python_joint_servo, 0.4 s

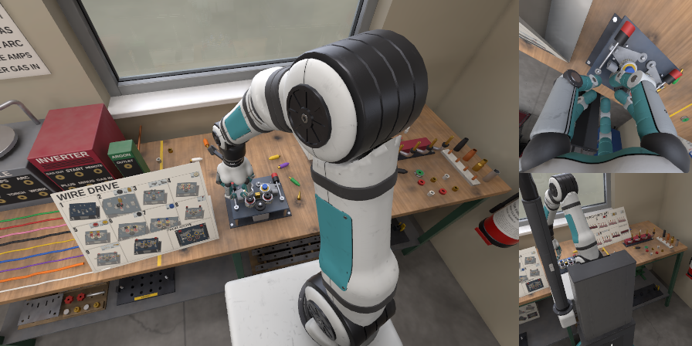R joints -19 15 124 0 41 128, 464 139 1029, 0 0 -100, -33 -94 0, 31, tips 0 -23 147, 22 -7 146, 14 19 147, -14 19 147, -22 -7 147. Torso joints 764. Base. Camera 14 171 1702, 59 -14 -80, -23 -97 0
arm.servo_j([-0.328, 0.267, 2.159, 0.000, 0.715, 2.233])
arm.gripper.move(0.031)
arm.move_thumb(0.000, -0.023, 0.147)
arm.move_index(0.022, -0.007, 0.146)
arm.move_middle(0.014, 0.019, 0.147)
arm.move_ring(-0.014, 0.019, 0.147)
arm.move_little(-0.022, -0.007, 0.147)
torso.move(0.764)
base.move(0.000, 0.000, 0.000)

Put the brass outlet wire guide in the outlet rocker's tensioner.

arm.servo_j([-0.243, 0.269, 2.190, -0.001, 0.684, 2.281])
arm.move_ring(-0.014, 0.020, 0.147)
